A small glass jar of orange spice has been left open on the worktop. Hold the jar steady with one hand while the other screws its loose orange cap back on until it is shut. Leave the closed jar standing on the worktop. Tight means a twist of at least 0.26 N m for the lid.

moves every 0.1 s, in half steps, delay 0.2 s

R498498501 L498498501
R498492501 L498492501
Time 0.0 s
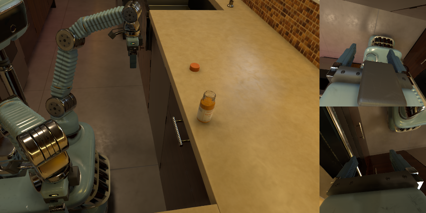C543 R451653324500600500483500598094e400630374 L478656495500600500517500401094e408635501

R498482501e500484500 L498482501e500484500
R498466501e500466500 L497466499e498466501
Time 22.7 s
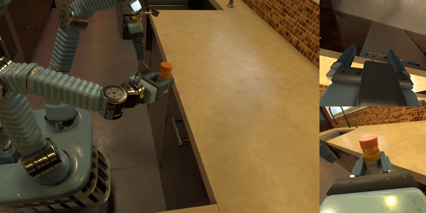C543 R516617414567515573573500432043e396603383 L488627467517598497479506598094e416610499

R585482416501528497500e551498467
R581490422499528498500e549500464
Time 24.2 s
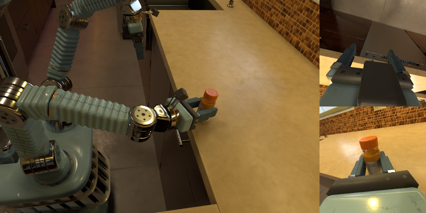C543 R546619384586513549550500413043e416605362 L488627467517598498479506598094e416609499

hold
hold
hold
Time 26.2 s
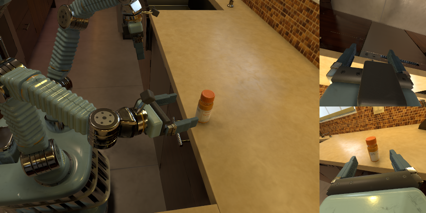C543 R526612372586514549550500413094e404603381 L488627467517598498479506598094e416609499

hold
hold
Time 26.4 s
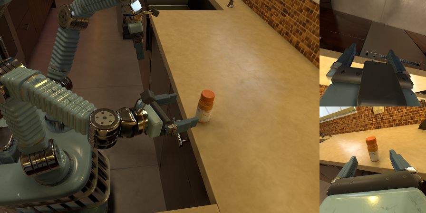C543 R526612372586514549550500413094e404603380 L488627467517598498479506598094e416609499

hold
hold
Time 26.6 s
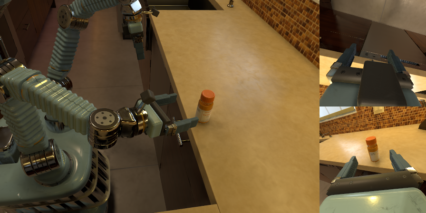C543 R526612372586514549550500413094e404603380 L488627467517598498479506598094e416609499

hold
hold
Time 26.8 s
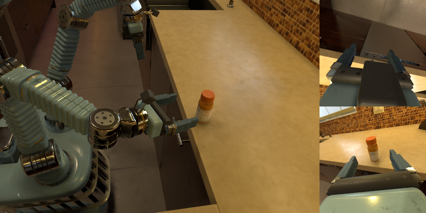C543 R526612372586514549550500413094e404603380 L488627467517598498479506598094e416609499

done
